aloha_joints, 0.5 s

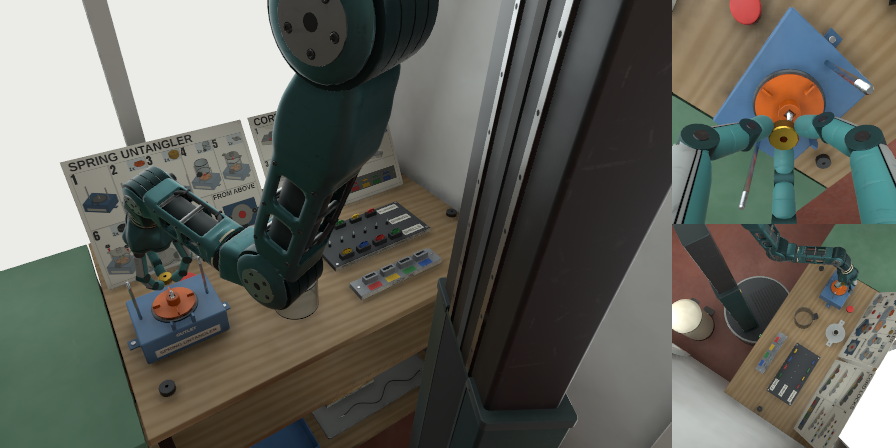R joints 37 12 89 -10 -62 -164, 419 -281 138, 0 -1 -100, -62 78 -1, 21, tips 0 -19 152, 17 10 152, -16 9 153. Torso joints 823. Base. Camera 107 386 759, -3 -80 -60, -100 4 0
[0.652, 0.213, 1.554, -0.179, -1.084, -2.870, 0.14, 0.000, -0.019, 0.152, 0.017, 0.010, 0.152, -0.016, 0.009, 0.153, 0.823, 0.000, 0.000, 0.000]

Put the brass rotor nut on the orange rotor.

[0.663, 0.190, 1.537, -0.144, -1.039, -2.910, 0.04, 0.000, -0.013, 0.149, 0.009, 0.004, 0.148, -0.008, 0.003, 0.148, 0.823, 0.000, 0.000, 0.000]
